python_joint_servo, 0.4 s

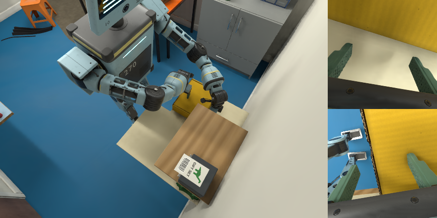R joints 87 -16 -117 78 -97 62 2, 304 152 841, 1 5 -100, 99 10 1, 80. L joints 64 16 -67 56 -123 81 -137, 544 154 817, 0 -2 -100, -12 99 -2, 96. Torso joints 515. Base. Camera 639 -453 1936, -30 35 -89, 80 59 -3
right.servo_j([1.515, -0.279, -2.042, 1.360, -1.698, 1.084, 0.042])
right.gripper.move(0.080)
left.servo_j([1.120, 0.274, -1.167, 0.982, -2.150, 1.417, -2.392])
left.gripper.move(0.096)
torso.move(0.515)
base.move(0.000, 0.000, 0.000)

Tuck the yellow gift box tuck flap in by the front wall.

right.servo_j([1.484, -0.290, -2.016, 1.382, -1.860, 1.122, 0.185])
right.gripper.move(0.083)
left.servo_j([1.120, 0.275, -1.167, 0.983, -2.150, 1.417, -2.391])
